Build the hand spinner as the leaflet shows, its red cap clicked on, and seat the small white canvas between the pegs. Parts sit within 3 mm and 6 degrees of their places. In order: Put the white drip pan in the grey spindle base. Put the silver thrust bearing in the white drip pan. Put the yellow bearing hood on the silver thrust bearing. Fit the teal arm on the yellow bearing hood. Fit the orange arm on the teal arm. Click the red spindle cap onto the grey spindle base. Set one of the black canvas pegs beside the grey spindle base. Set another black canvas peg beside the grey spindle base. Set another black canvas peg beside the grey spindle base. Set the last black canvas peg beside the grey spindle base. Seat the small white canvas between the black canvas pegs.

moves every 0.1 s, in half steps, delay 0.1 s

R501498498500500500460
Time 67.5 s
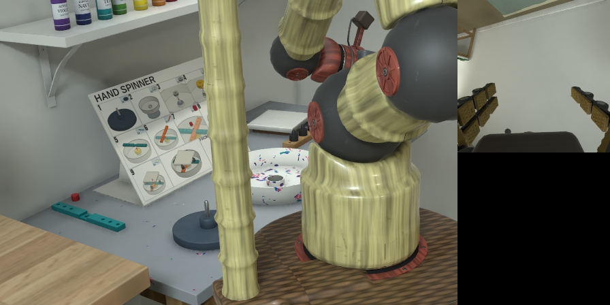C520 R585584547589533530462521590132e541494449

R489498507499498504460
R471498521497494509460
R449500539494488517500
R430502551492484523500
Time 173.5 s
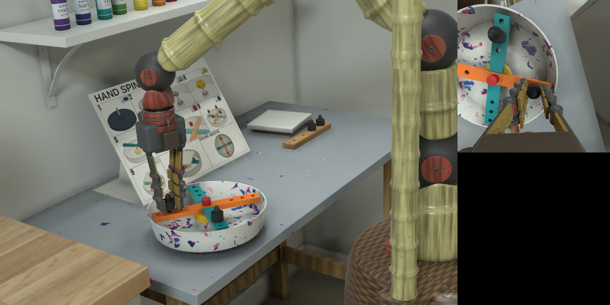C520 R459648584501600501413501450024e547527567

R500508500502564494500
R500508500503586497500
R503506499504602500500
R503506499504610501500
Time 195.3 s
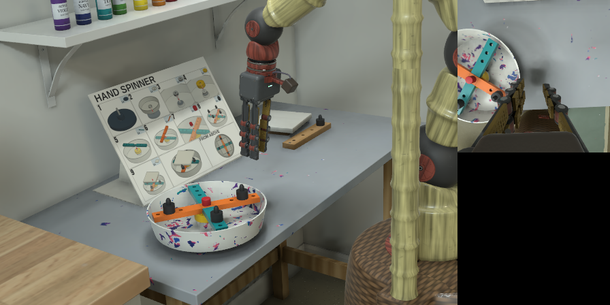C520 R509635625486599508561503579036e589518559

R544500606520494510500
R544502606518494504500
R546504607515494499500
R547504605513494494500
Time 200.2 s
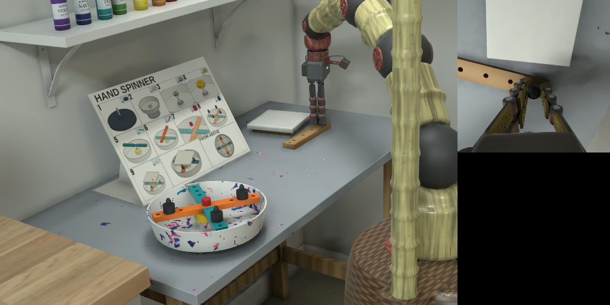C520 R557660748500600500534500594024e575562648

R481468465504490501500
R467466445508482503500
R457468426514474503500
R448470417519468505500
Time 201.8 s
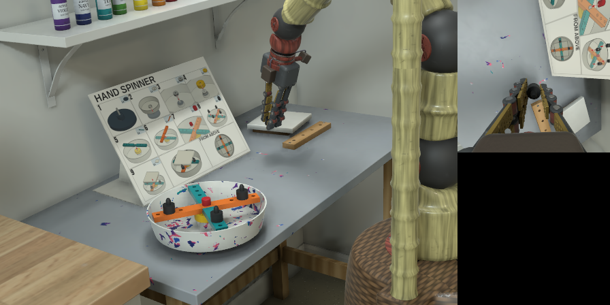C520 R516640683480594526437467571024e575524586

R444492409503450492500
R445494407503448492500
R445496407503450492500
R443498406501450492500
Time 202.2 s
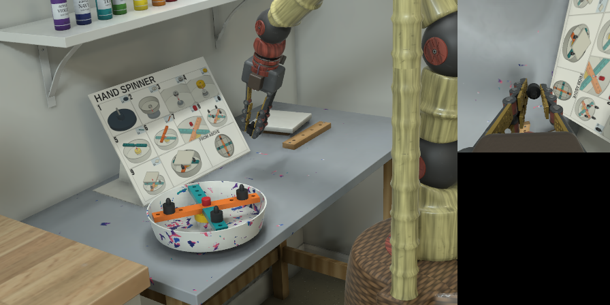C520 R503638660477595522412471536024e577521574

R443498406498452489500
R445500407494454483500
R445502407491456479500
R443504406489456479500
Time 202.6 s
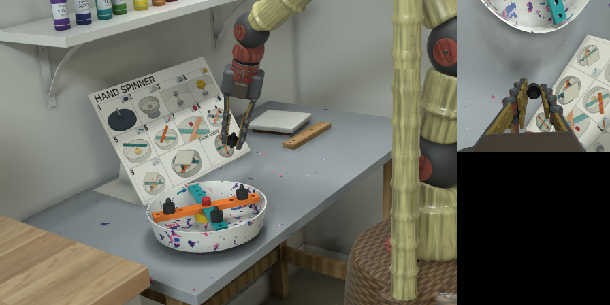C520 R491638640482597513402481504024e573521572

R443506406489458479500
R445510407489462479500
R447516412491468484500
R453524421493472489500
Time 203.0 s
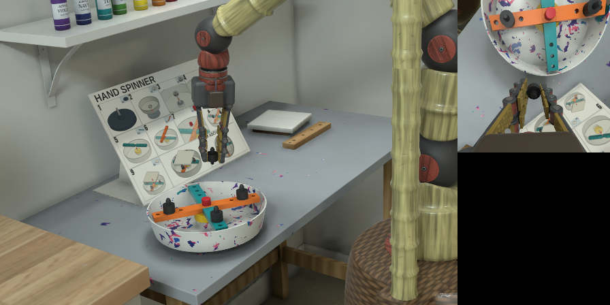C520 R479640620495600503403496475024e562523573

R466532443495482492500
R480532467497490497500
R492520486498496499500
hold
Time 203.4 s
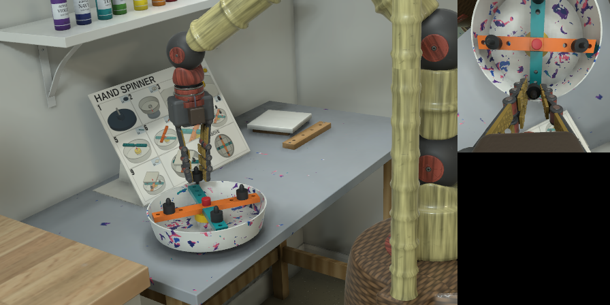C520 R472646609500600501407500463024e556525573

R502500501
hold
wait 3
R504498501
hold
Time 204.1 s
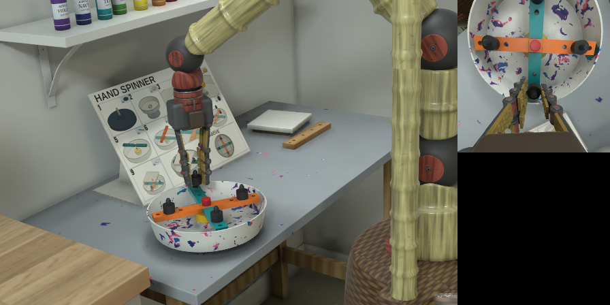C520 R472646609500600500407500463024e556525573

Re497518501
R502500501
hold
R503504499
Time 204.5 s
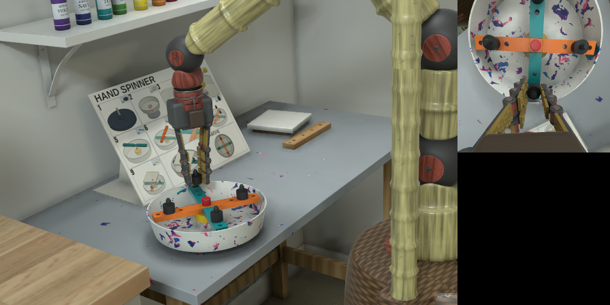C520 R472646610500600500407500464024e556526573

R501508496
R501512496498504499500
R503512499496512499500
R504510501496528500500
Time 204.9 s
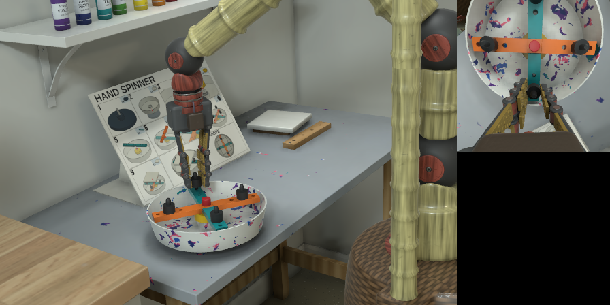C520 R472648609501600499406500467024e555526574

R501510503494552498500
R501508503495578496500
R501506503497596497500
R502502501499606497500
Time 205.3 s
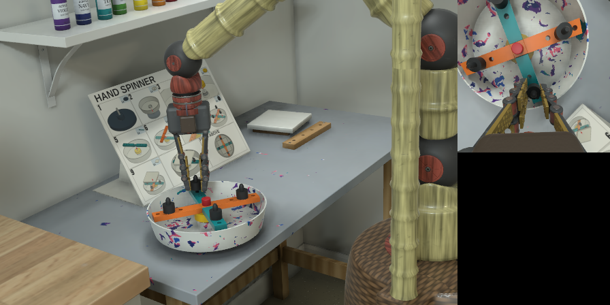C520 R472649609501600496402502520024e553527575

R503504499500610496500
R502506501500610496500
R502504501501610496500
R503504499501612496500
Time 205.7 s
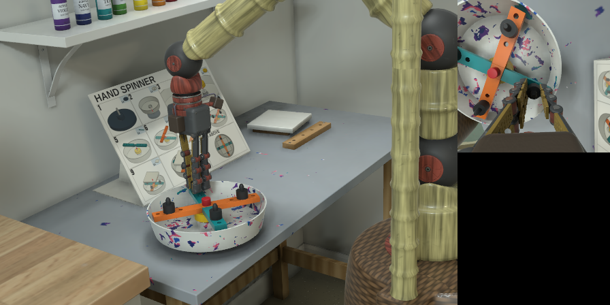C520 R471650610501600496448504585024e553527576

R503504499500612496500
R503506499500610496500
R504506500500610496500
R504506500500610496500
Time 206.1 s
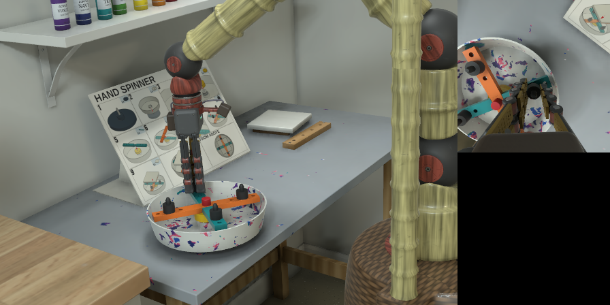C520 R471650610501600496527503596024e553527576

R504506500499612497500
R503506497500612496500
R503506497500610496500
R503506497500610496500
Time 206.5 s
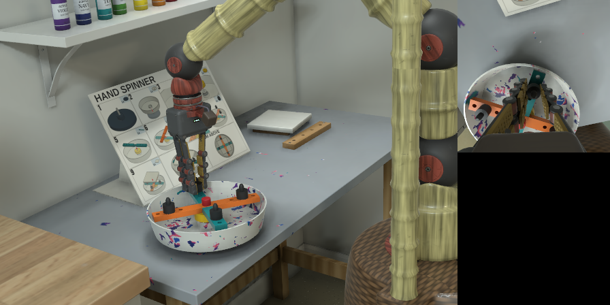C520 R472651610502600496589500546024e552527576

R505506498499612497500
R505506498499612497500
R505506498500610496500
R503506497500586496500
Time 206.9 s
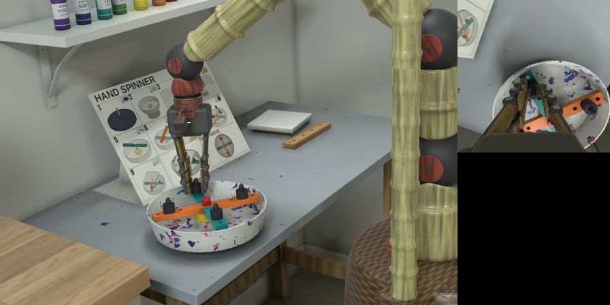C520 R472651610501600496594497466024e552527576

R503504497501542498500
R503504497500512500500
hold
hold
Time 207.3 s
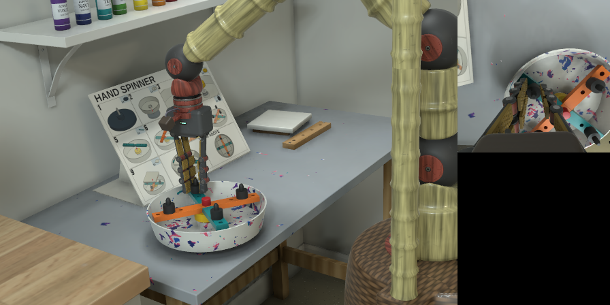C520 R472651610501600496585497448024e552527576

R503504499499452502500
R503504499499406504500
R504504500499386504500
R505502498499386504500
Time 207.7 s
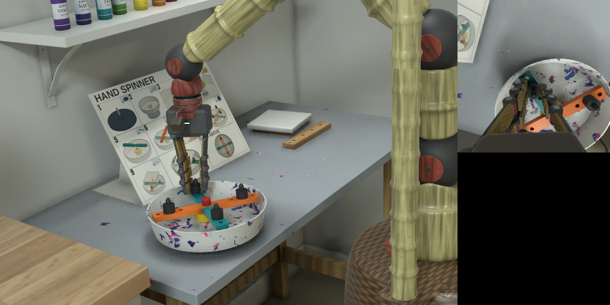C520 R471651610501600496600499499024e552527576

R503502497499384504500
R503502497499384504500
R503502497499386504500
R505502498499394504500
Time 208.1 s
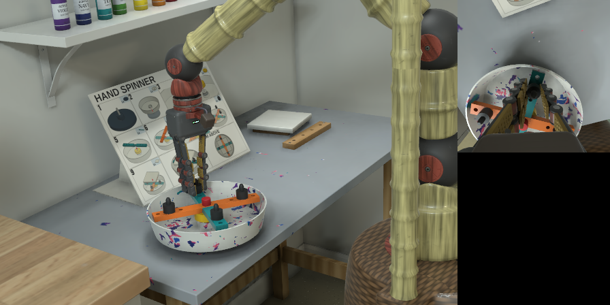C520 R471651610501600496575502566024e552527576

R505502498499432502500
R505502498500472500500
hold
hold
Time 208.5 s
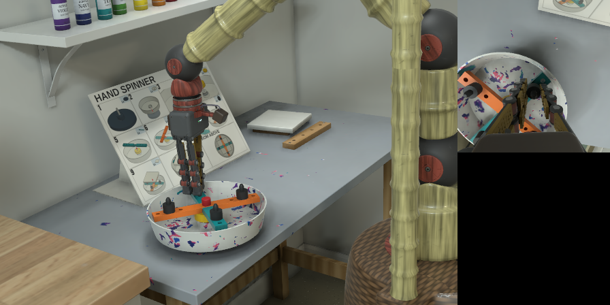C520 R471651610501600496542503591024e552527576

R504502500499546497500
R504504500499592497500
R504504500500612496500
R503502497500612496500
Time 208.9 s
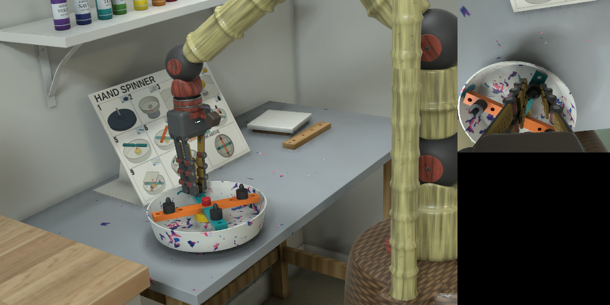C520 R472651610501600496583501556024e552527576

R503504497500612496500
R503504497500614496500
R505504498500614496500
R505502498501606498500
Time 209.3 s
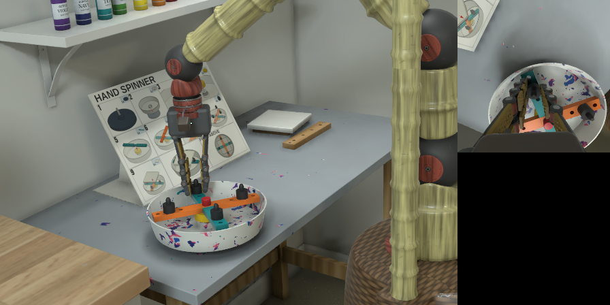C520 R472651610502600495597497476024e552527576

R503502497501566498500
R503504499500524500500
R503504499
Re496516500
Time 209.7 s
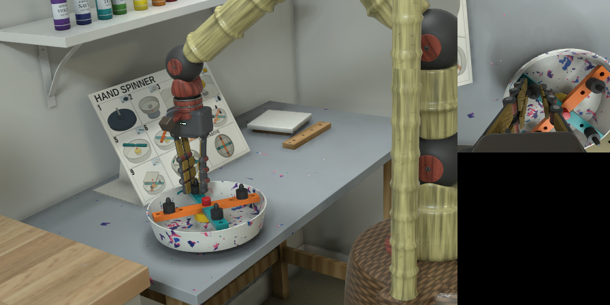C520 R472651610501600496586497448024e552527576

hold
hold
R503498497504500501500
R503494497508500503512
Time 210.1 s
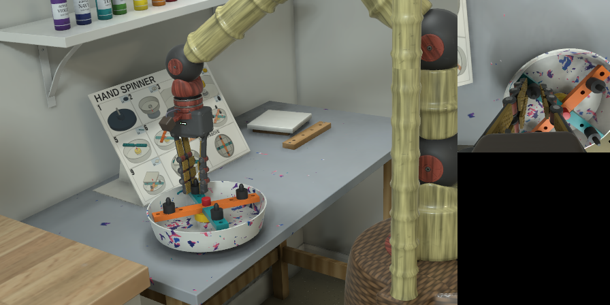C520 R472651610501600497585498448024e553527575

R503494497
hold
hold
hold
